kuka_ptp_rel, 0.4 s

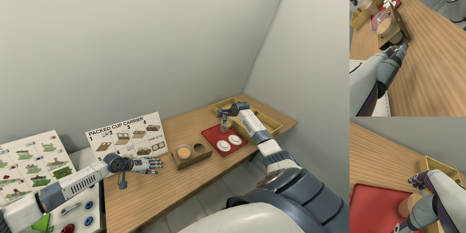R joints 8 51 13 76 44 -62 6, 517 -635 1019, 0 1 -100, 91 -40 -1, 96, tips 15 -13 123, 21 106 124, 4 106 125, -12 106 122, -28 105 102. L joints 60 25 -94 87 85 -40 -37, 457 -28 925, 0 0 -100, 3 100 0, 30, tips 55 -104 75, 27 -143 97, 4 -153 102, -18 -145 98, -40 -123 85. Torso joints 885. Base. Camera 124 -40 1605, 67 -36 -65, -47 -88 0

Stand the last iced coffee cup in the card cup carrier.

R: PTP_REL {A1 13.90, A2 1.30, A3 -4.52, A4 -20.36, A5 0.70, A6 4.32, A7 -8.51}
L: PTP_REL {A1 0.01, A2 0.10, A3 -0.02, A4 0.18, A5 -0.11, A6 0.04, A7 0.12}
L: GRIP(29.4)
